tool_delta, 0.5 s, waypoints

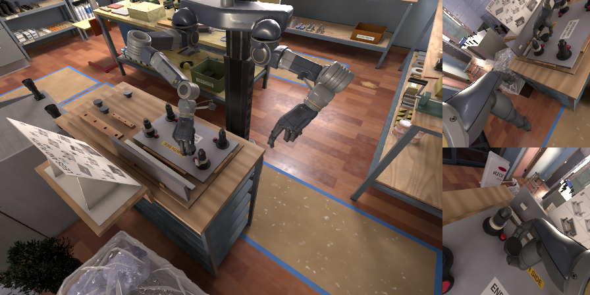R -159 673 602, 0 100 0, -25 0 -97, 41, tips 15 17 124, 24 74 125, 6 74 125, -10 42 56, -22 42 51. L 203 537 518, 0 100 0, 92 0 40, 96, tips 15 12 123, 23 -106 124, 6 -106 125, -10 -40 66, -22 -39 60. Base. Camera 1605, -3 75 67, 100 4 0

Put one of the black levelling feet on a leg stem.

R500500495500500500485t501515498i499492498m500492497r500501499l500500500 L500500500t500500500i500500500r500500500l501501500 B500500500
